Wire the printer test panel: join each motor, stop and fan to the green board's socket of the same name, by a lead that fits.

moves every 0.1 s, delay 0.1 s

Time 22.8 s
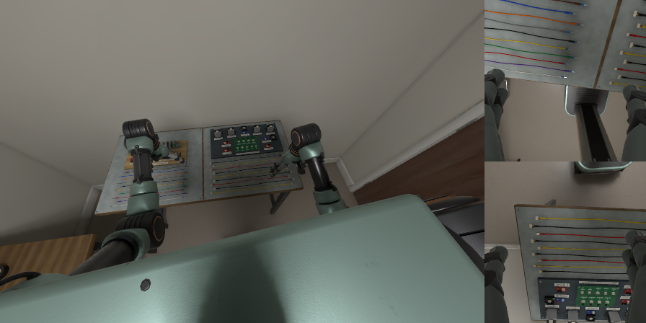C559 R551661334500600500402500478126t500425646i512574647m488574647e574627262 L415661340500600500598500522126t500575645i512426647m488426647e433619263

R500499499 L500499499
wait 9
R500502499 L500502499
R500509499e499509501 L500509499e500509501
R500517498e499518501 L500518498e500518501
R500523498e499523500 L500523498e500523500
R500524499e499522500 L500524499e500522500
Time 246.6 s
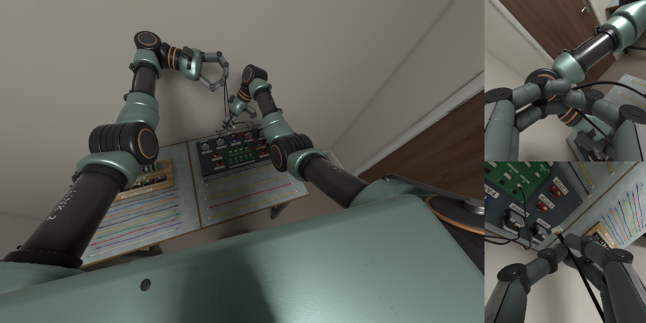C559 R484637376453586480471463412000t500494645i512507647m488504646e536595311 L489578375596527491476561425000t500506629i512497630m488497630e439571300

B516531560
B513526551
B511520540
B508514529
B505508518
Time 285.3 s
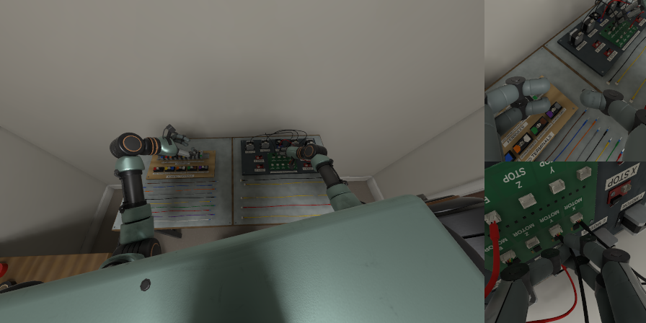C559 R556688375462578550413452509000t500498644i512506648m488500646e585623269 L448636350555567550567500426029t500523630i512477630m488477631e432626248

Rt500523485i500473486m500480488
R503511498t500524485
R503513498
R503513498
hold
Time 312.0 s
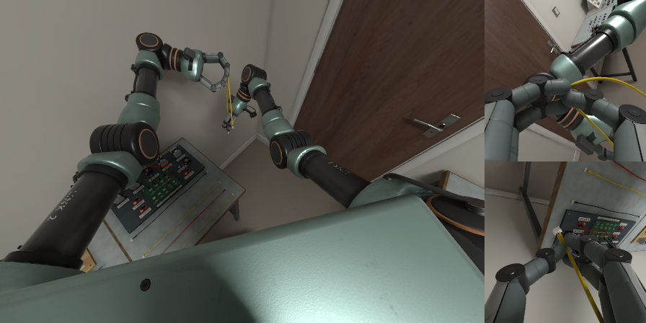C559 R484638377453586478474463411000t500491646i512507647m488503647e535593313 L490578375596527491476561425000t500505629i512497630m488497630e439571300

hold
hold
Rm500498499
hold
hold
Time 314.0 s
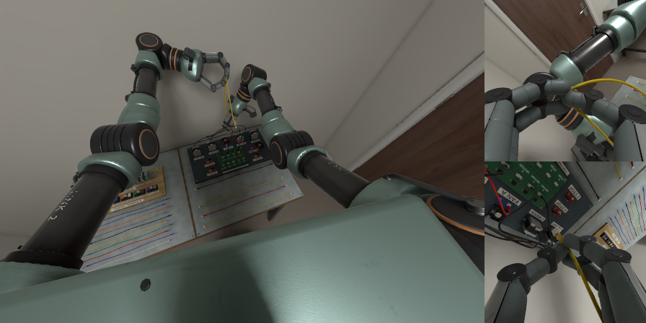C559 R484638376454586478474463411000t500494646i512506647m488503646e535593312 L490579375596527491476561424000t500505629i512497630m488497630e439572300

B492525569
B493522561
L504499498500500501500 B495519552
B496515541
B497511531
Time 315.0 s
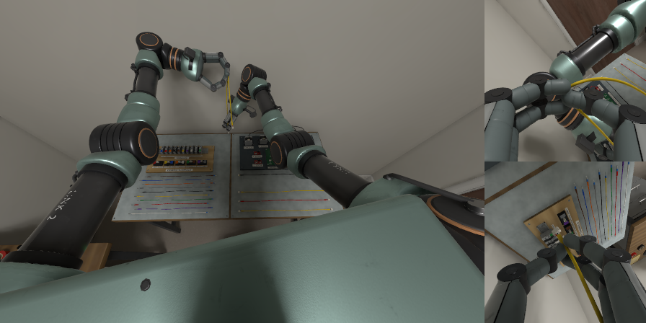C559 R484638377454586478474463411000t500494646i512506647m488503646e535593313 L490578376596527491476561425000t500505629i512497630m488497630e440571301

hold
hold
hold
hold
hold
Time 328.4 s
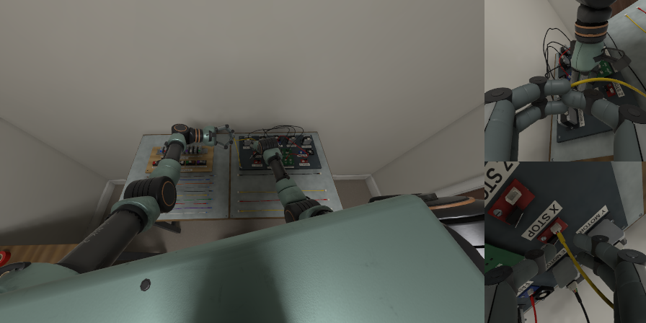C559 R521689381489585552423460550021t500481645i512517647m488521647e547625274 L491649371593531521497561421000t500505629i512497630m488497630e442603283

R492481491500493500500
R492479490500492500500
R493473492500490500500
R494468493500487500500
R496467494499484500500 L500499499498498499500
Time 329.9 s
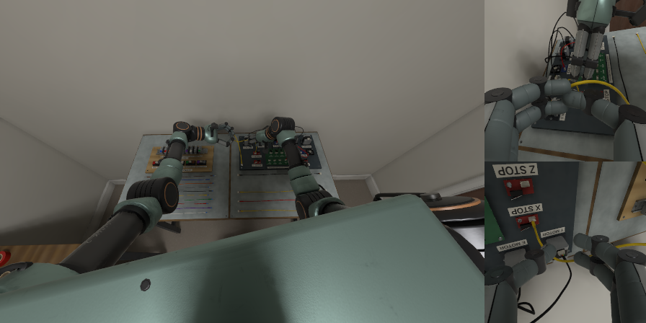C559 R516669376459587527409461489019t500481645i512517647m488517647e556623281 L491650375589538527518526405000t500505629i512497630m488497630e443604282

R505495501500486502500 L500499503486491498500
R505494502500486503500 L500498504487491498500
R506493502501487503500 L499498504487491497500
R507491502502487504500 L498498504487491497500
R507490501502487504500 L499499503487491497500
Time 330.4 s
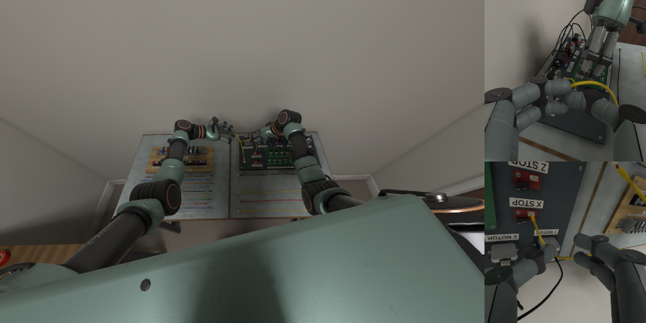C559 R519667377450585516416457466019t500481645i512517647m488517647e561620288 L491650378585541532534502406000t500505629i512497630m488497630e444604282

R507489502502487505500 L499498503488490497500
R507488502502487505500 L499498503488490497500
R508486503503487506500 L499497504487490497500
R508486503503488506500 L499497504487490496500
R509485503504489506500 L498497504488490496500
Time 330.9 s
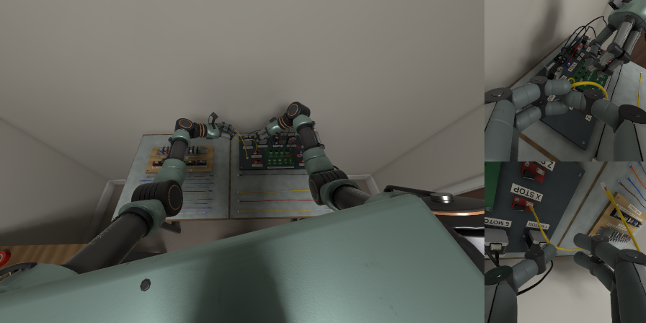C559 R522661378440580506431452446019t500481645i512517647m488517647e567615295 L490650381582545536549478416000t500505629i512497630m488497630e446605282

R509483503504489507500 L498498504488490496500
R510482503505489507500 L498496504489490496500
R509482503505490507500 L499496503489490496500
R506488501504493505500 L499498501493493497500
hold
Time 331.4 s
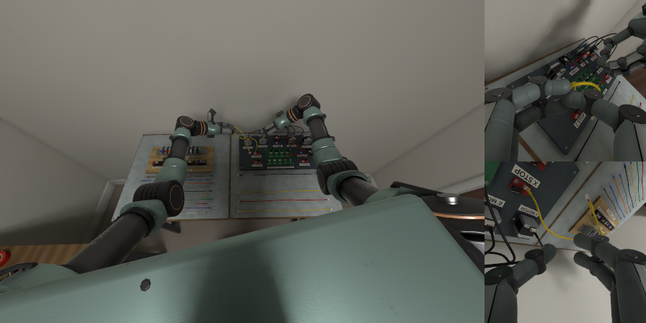C559 R527653380430572499449450430019t500481645i512517647m488517647e572610300 L489649384578547541560458432000t500505629i512497630m488497630e447605281

hold
hold
hold
hold
R499499498 L499499498
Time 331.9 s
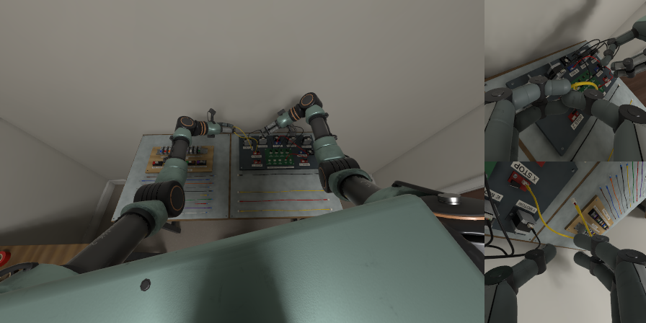C559 R528652381429570499452450428019t500481645i512517647m488517647e572609301 L489649384578547542562456435000t500505629i512497630m488497630e447605281

hold
R499499498
L499498498
hold
hold
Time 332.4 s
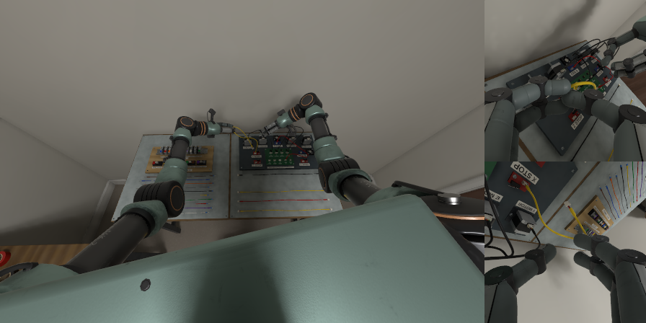C559 R527652380429570499451450428019t500481645i512517647m488517647e572609301 L489649384578547542562456435000t500505629i512497630m488497630e447605281

hold
hold
hold
hold
hold
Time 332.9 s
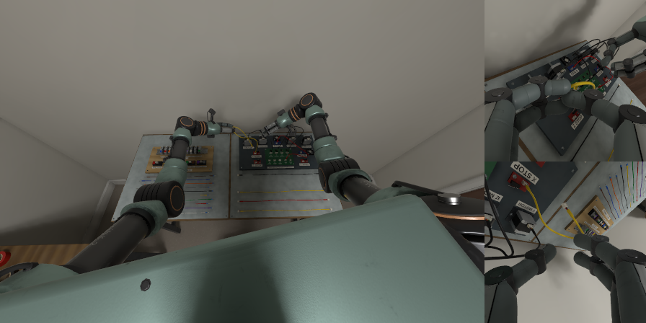C559 R527652380429570499452450428019t500481645i512517647m488517647e572609301 L489649384578547542562456435000t500505629i512497630m488497630e447605281

hold
hold
hold
hold
hold
hold
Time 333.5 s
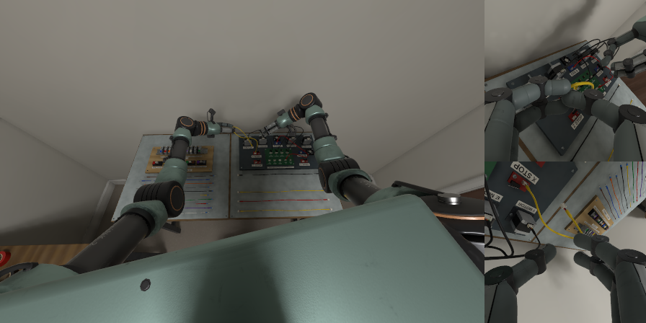C559 R527652380429570499452450428019t500481645i512517647m488517647e572609301 L489649384578547542562456435000t500505629i512497630m488497630e447605281

R498500498500500499500t500499500i500501500m500502500
R492508494497501494500t500498500i500503500m500503500
R484516489495502488500
R480519487495504485500i500502500
R481517488495505485500
R484515488496505485500
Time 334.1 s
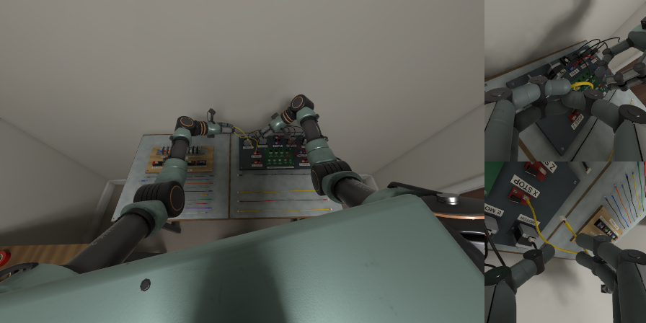C559 R523658377439579497443453433023t500479645i512520647m488520647e566612299 L489649384578547542562456435000t500505629i512497630m488497630e447605281

R485513489497506484500
R486511490498507485500
R487507491499508486500
R489504492499508486500
R490502493500509486500
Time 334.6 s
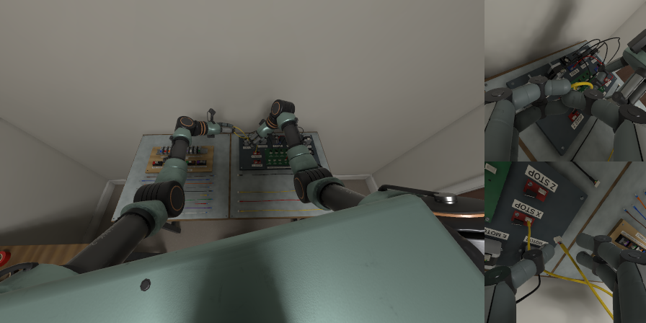C559 R516665373462592498425468443023t500479645i512520647m488520647e553615295 L489649384578547542562456435000t500505629i512497630m488497630e447605281

R490500494501510486500
R491499495501511486500
R491497499502511487500
R492497504503510489500
R494500508502507493500
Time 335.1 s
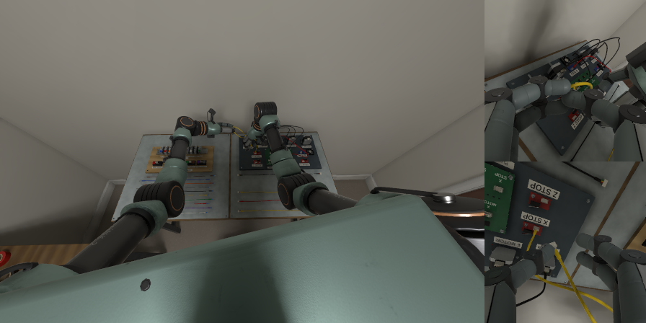C559 R512666371485599504410488457023t500479645i512520647m488520647e541616292 L489649384578547542562456435000t500505629i512497630m488497630e447605281

R497503509
R498504510
R498503510
R499501506
hold
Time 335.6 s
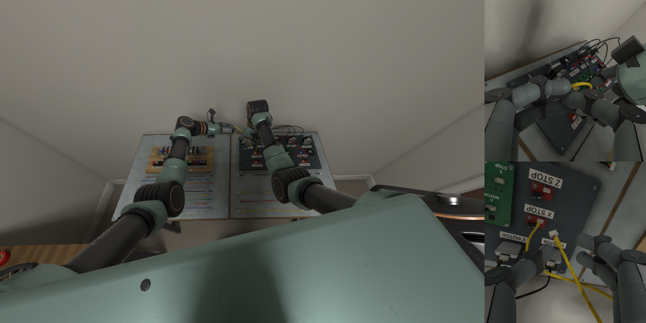C559 R510668376492599506407494463023t500479645i512520647m488520647e537612296 L489649384578547542562456435000t500505629i512497630m488497630e447605281

hold
hold
hold
hold
R500499500
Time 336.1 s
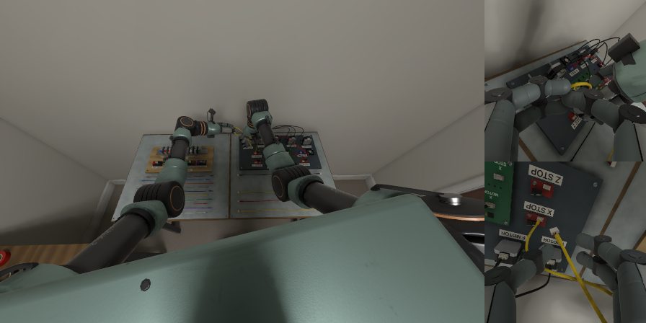C559 R510668377491599506407494463023t500479645i512520647m488520647e537612296 L489649384578547542562456435000t500505629i512497630m488497630e447605281

R501499500
hold
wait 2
R500499500
R500500500t500504500i500496500m500496500
Ri500495500m500495500
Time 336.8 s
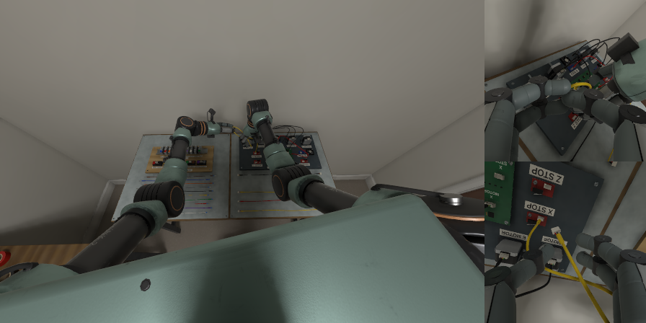C559 R510668377491599506407494463023t500479645i512520647m488520647e537611297 L489649384578547542562456435000t500505629i512497630m488497630e447605281

Rt500504500i500495500m500495500
R501499499t500504500i500495500m500495500
Rt500504500i500495500m500495500
Rt500504500i500495500m500495500
Rt500504500i500495500m500495500
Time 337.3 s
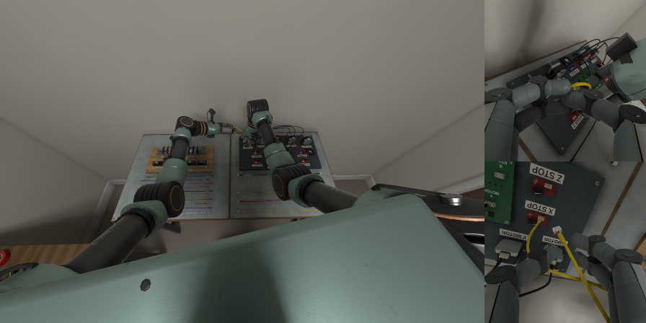C559 R510668377491599506407494463011t500485645i512514647m488514647e538611297 L489649384578547542562456435000t500505629i512497630m488497630e447605281

Rt500504500i500495500m500495500
Rt500504500i500495500m500495500
Rt500504500i500495500m500495500
Rt500504500i500495500m500494500
Rt500504500i500494500m500494500
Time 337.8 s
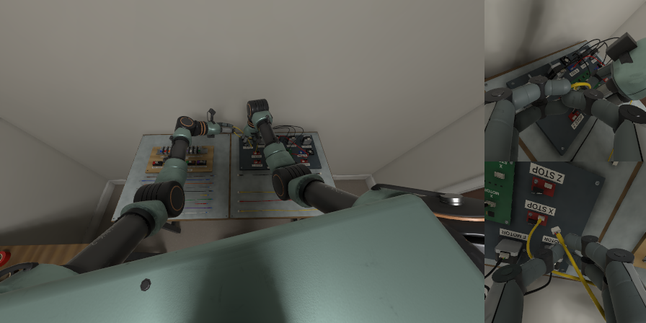C559 R510668377491599506407494463000t500491645i512507647m488507647e538611297 L489649384578547542562456435000t500505629i512497630m488497630e447605281

Rt500505500i500494500m500495500
Rt500506500
Rt500507499i500496498
Rt500505498i500493497m500496498
Rt500508496i500490496m500493497
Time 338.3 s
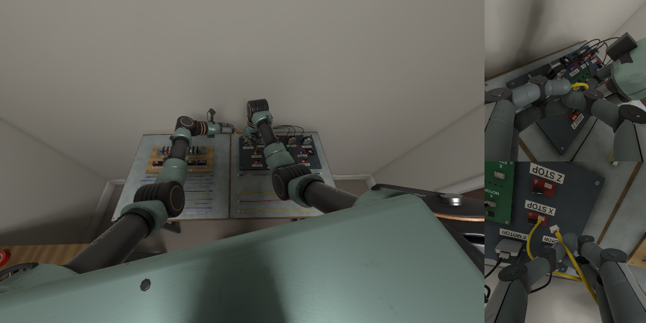C559 R510668377491599506407494463000t500493647i512505649m488502648e538611297 L489649384578547542562456435000t500505629i512497630m488497630e447605281

Rt500506497i500491497m500494498
Ri500492497m500496498 Lm500511492
Lt500493493i500505495m500504495
Lt500507498i500491499m500491499
Lt500517502i500482500m500482500
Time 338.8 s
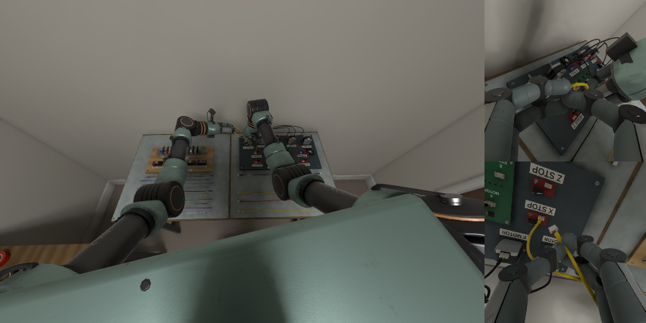C559 R510668377491599506407494463000t500493647i512504649m488501647e538611297 L489649384578547542562456435000t500505629i512497630m488497630e447605281

Lt500520502i500480502m500480502
Li500481501m500482501
Lt500506500i500490501m500490501
Li500498500m500498500
Lm500502500
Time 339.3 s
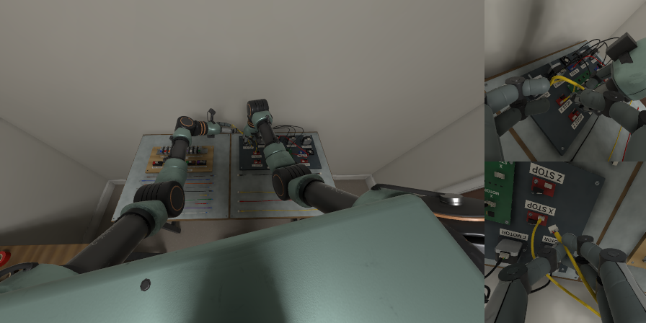C559 R510668377491599506407494463000t500493647i512504649m488501647e538611297 L489649384578547542562456435031t500524630i512476630m488475630e447605281

hold
hold
Li500501500
L499498498
hold
L498498497
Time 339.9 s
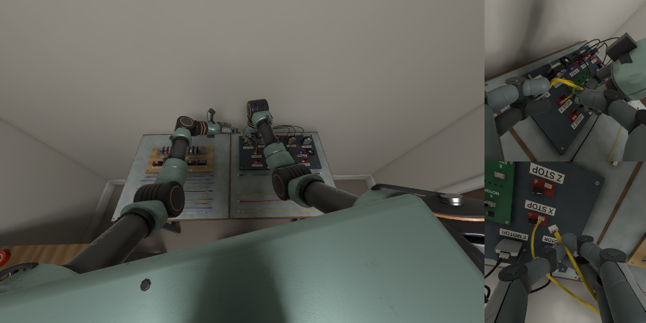C559 R510668377491599506407494463000t500493647i512504649m488501647e538611297 L489649384578547542562456435029t500524630i512477630m488477630e447605281

R500498499 L494495495
R500496499 L489493492
R500492498 L485490490
R499488498 L482487488
R499484498 L479486487
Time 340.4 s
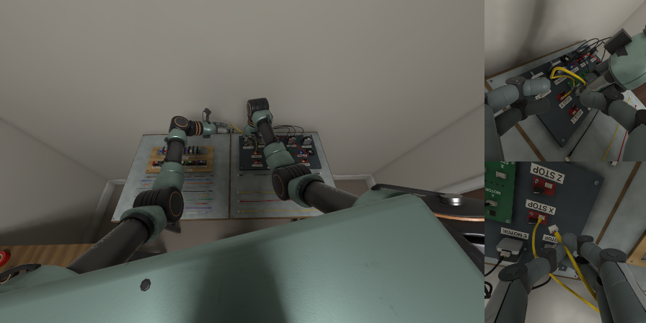C559 R510666377491599506407494463000t500493647i512504649m488501647e537611297 L484646381578547542562456435029t500524630i512477630m488477630e446608278

R500481499 L480487488
R500485499 L487491492
hold
hold
hold
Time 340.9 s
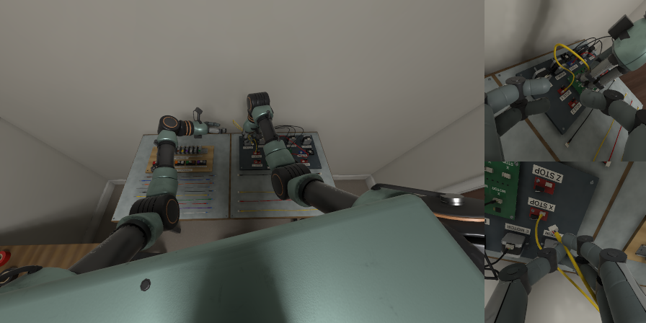C559 R510660378491599506407494463000t500493647i512504649m488501647e537611297 L477642378578547542562456435029t500524630i512477630m488477630e443612274

hold
hold
hold
L501499499
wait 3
R501496499 L483496484503501506500
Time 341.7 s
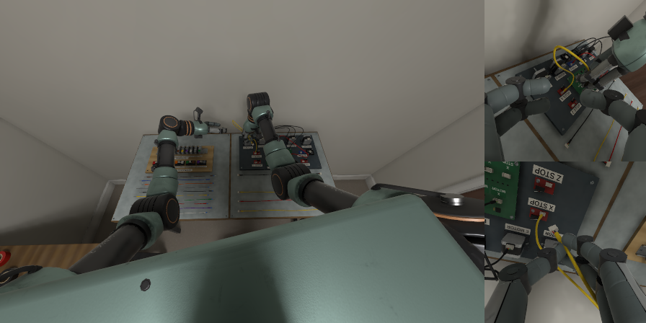C559 R510661377491599506407494463000t500493647i512504649m488501647e537611297 L478642378578547542562456435029t500524630i512477630m488477630e443612274

R500494499 L467493468507502513500
R500491498 L459491459508502516500
R499490497 L461490457508502517500
R500489498 L463492460507501516500
R500487499 L466493463507501515500
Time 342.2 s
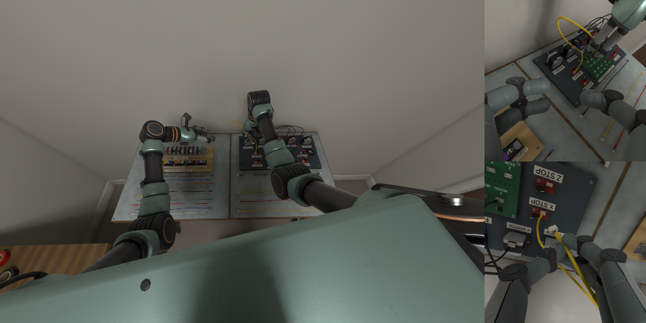C559 R510658377491599506407494463000t500493647i512504649m488501647e537611298 L463639364568557545567476430029t500524630i512477630m488477630e440621261

R501486500 L468493465506502514500
R501485500 L471492465506503514500
R500490499 L483494477504502509500
hold
hold
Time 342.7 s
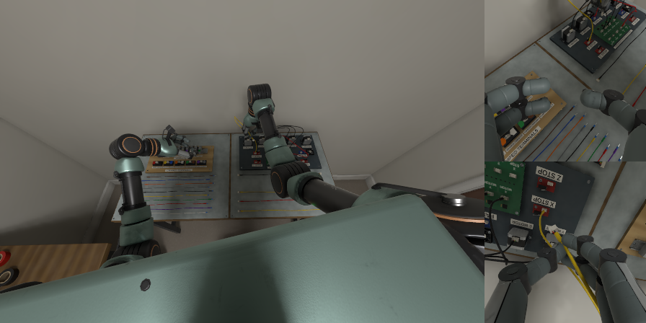C559 R510652378491599506407494463000t500493647i512504649m488501647e537610299 L448636347555567550568500427029t500524630i512477630m488477630e431626245

hold
R501499500 L501499500
hold
hold
R501498498
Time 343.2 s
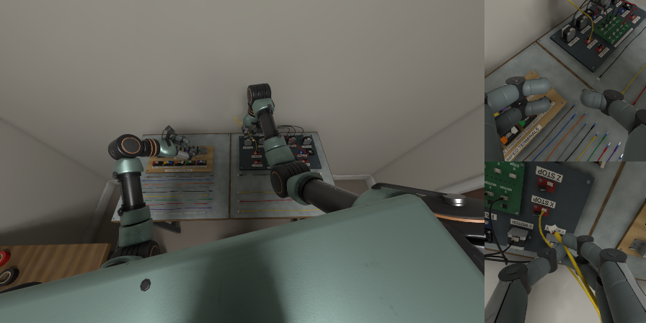C559 R510652378491599506407494463000t500493647i512504649m488501647e536610298 L448636347555567550568500426029t500524630i512477630m488477630e431626245

hold
hold
hold
R514505499503505503500
R528511499505510507500
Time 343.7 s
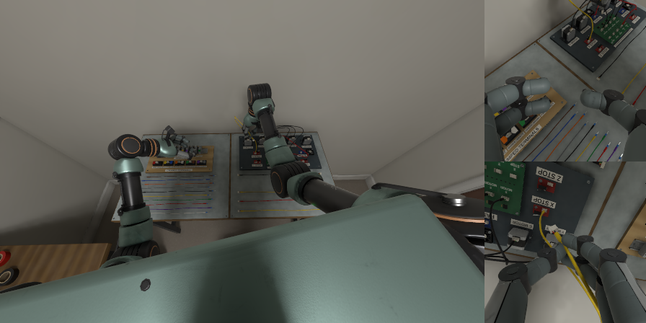C559 R510652378491599506407494463000t500493647i512504649m488501647e536610298 L448636347555567550568500426029t500524630i512477630m488477630e431626245

R538514496506513509500
R539511495507513509500
R539508491507513510500
R539504487508512511500
R536500480508511512500
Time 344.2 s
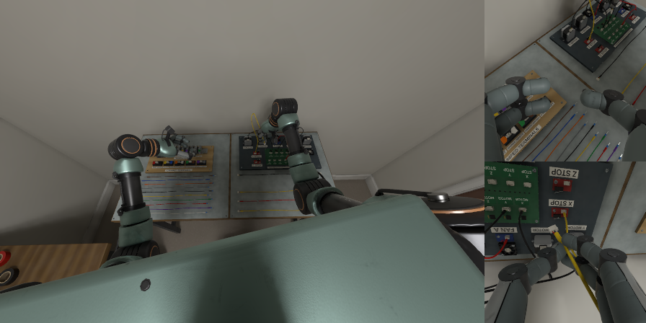C559 R529658376478595521403482484000t500493647i512504649m488501647e554620289 L448636347555567550568500426029t500524630i512477630m488477630e431626245

R531498475508510513500
R520508478507509513500
R510523484506508513500
R503535492505507510500
R501538498505506507500
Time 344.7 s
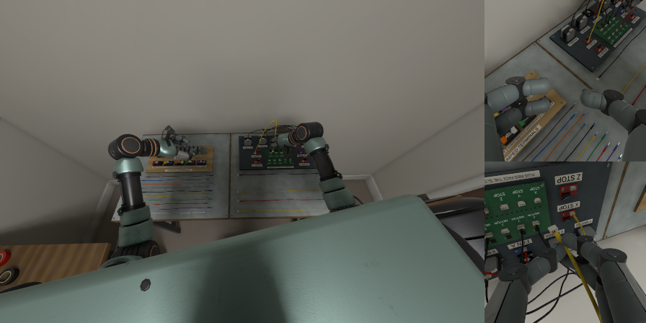C559 R539664367463585538408462496000t500493647i512504649m488501647e579624270 L447636348555567550568500426029t500524630i512477630m488477630e430626246

R500536501504505504500
R502532501503505503500
R501527502
R500521504
R500512504
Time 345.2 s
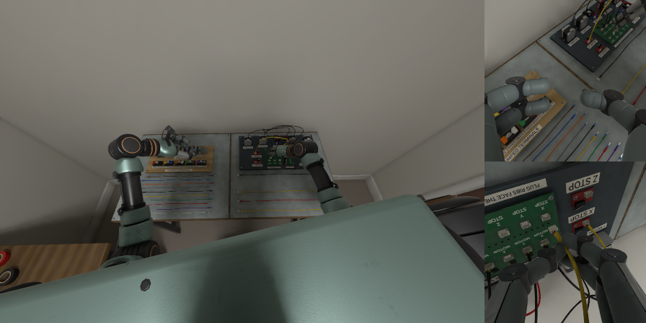C559 R540681368461581545410456501000t500493647i512504649m488501647e578626264 L448636348555567550568500426029t500524630i512477630m488477630e431626246

hold
hold
hold
hold
hold
hold
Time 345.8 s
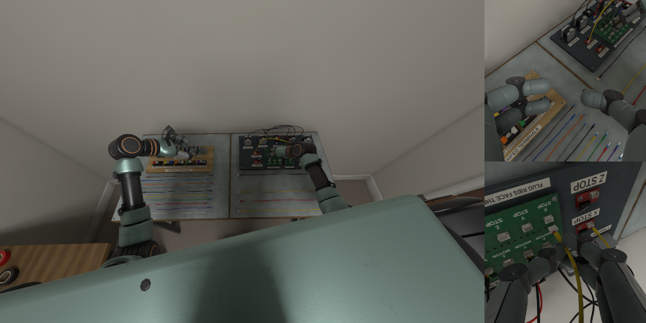C559 R540683369461581545410456501000t500493647i512504649m488501647e577626265 L448636348555567550568500426029t500524630i512477630m488477630e431626246

R499499499
hold
R499501498500502500500
R499504498499505501500
R499506497499505501500
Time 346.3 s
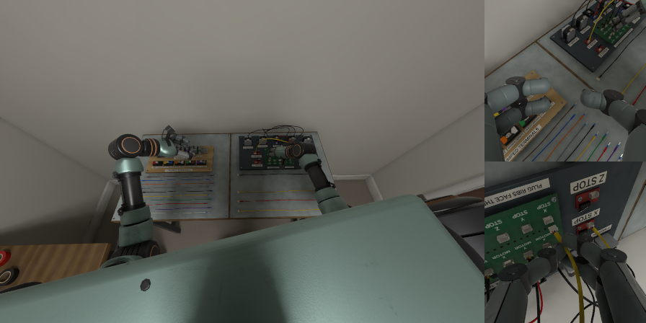C559 R540684369462581545410456503000t500493647i512504649m488501647e577626265 L448636348555567550568500426029t500524630i512477630m488477630e431626246

R500505498
R500504499
R500503499
R500502499
hold
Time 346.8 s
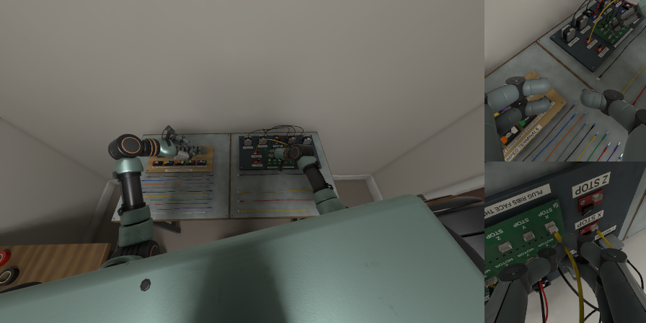C559 R540686369463581546411455506000t500493647i512504648m488501647e575627264 L448636348555567550568500426029t500524630i512477630m488477630e431626246

hold
R501502499t500508497i500492497m500495498
R502503499t500511495i500490495m500492497
R502504499i500489494m500492496
R502505499t500511494i500488494m500491496
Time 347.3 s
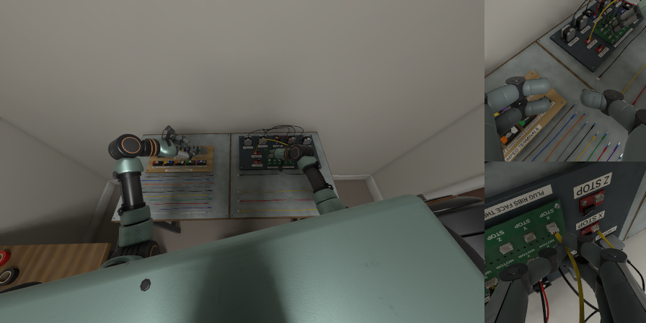C559 R540687369463580546411455506000t500494646i512504648m488501647e575627264 L448636348555567550568500426029t500524630i512477630m488477630e431626246

R502506499t500512494i500487494m500491495
R502506498t500512494i500486494m500490495
R502506498t500513494
Rt500513493i500485493
Rt500514493i500484493m500489494
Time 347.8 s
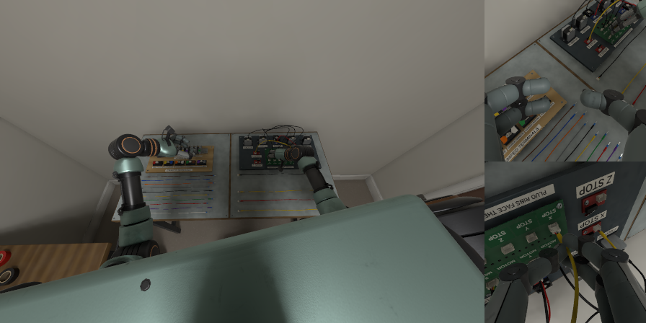C559 R541687370462580546411455506000t500496645i512505648m488501647e576626265 L448636348555567550568500426029t500524630i512477630m488477630e431626246

Rt500515492m500488494
Rt500515492i500483492
Rt500516492m500487494
hold
Rt500517490i500481491m500486492
Rt500518490m500485492
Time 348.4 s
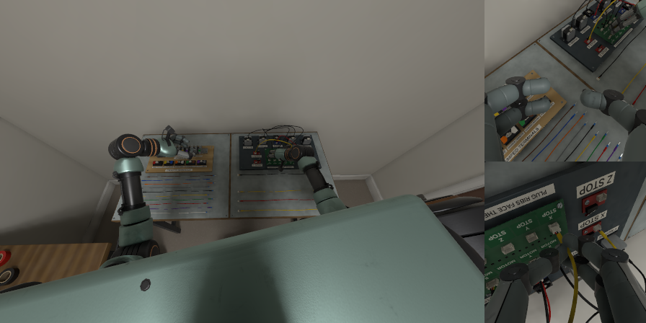C559 R541687370462580546411455506000t500496645i512505648m488500647e576626265 L448636348555567550568500426029t500524630i512477630m488477630e431626246

Rt500518489i500480490m500485491
R501507497t500519489i500479490m500484491
R501508497t500520488i500479489
R501510496i500478489m500484491
R501510497t500520488m500483491
